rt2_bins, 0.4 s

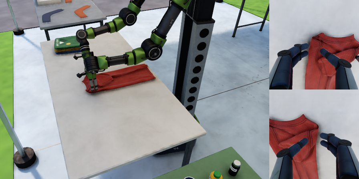R 629 14 53, -2 10 -100, 19 -98 -10, 32, tips 0 -25 145, 12 24 146, -12 24 146. L 617 190 50, 2 -10 -100, 18 -98 10, 31, tips 0 25 145, 12 -23 147, -12 -24 147. Base. Camera 583 1340 912, -16 -77 -62, -98 20 0

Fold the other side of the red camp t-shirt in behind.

0 129 128 126 128 128 128 189 128 128 128 128 128 128 128 128 128 128 128 127 127 128 129 193 128 128 128 128 128 128 128 128 128 128 128 128
